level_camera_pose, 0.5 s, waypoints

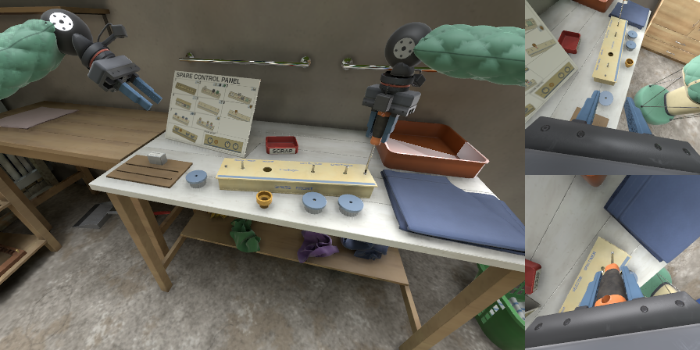R 316 252 537, 0 100 0, 63 0 -77, 33. L -291 168 563, 71 71 -5, -7 0 -100, 44. Base. Camera 440, 0 59 81, 100 0 0
R579563384500600500563500423033 L427542391571571495493500400044 B500500500

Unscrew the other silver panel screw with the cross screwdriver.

R580563384500600500600500506000
